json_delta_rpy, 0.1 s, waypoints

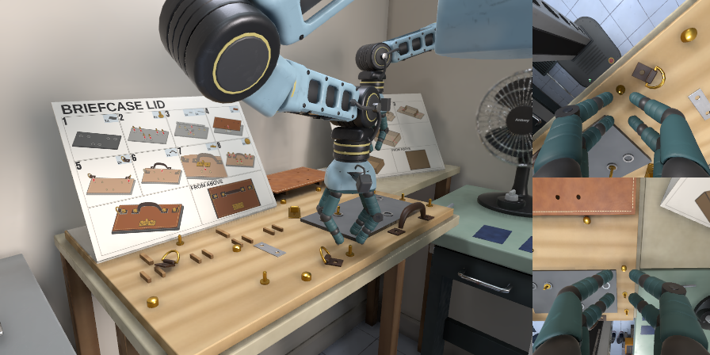R 393 -171 149, 0 0 -100, 0 -100 0, 20, tips 19 -18 131, 19 18 131, -19 18 131, -19 -17 131. L 219 153 53, 0 0 -100, 64 76 0, 21, tips 19 18 131, 19 -19 131, -19 -17 131, -19 18 131. Base. Camera -135 660 314, 72 -64 -26, -67 -74 -1

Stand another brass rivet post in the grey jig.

{"right": {"position": {"x": -0.3, "y": 0.0, "z": 0.5}, "rotation": {"roll": 0.0, "pitch": 0.2, "yaw": -0.1}, "thumb": {"thumb_x": 0.0, "thumb_y": 0.3, "thumb_z": 0.0}, "index": {"index_x": 0.0, "index_y": 0.4, "index_z": 0.1}, "middle": {"middle_x": 0.0, "middle_y": -0.5, "middle_z": 0.4}, "ring": {"ring_x": 0.0, "ring_y": -0.2, "ring_z": 0.2}}, "left": {"position": {"x": -1.3, "y": -1.5, "z": -6.0}, "rotation": {"roll": -0.1, "pitch": 0.3, "yaw": -0.9}, "grip": 0.12, "thumb": {"thumb_x": 0.0, "thumb_y": -6.0, "thumb_z": 0.0}, "index": {"index_x": 0.0, "index_y": 5.0, "index_z": 0.0}, "middle": {"middle_x": 0.0, "middle_y": 4.0, "middle_z": 0.0}, "ring": {"ring_x": 0.0, "ring_y": -5.0, "ring_z": 0.0}}, "base": {"forward": 0.2, "left": -0.5, "turn_left": 0.0}}
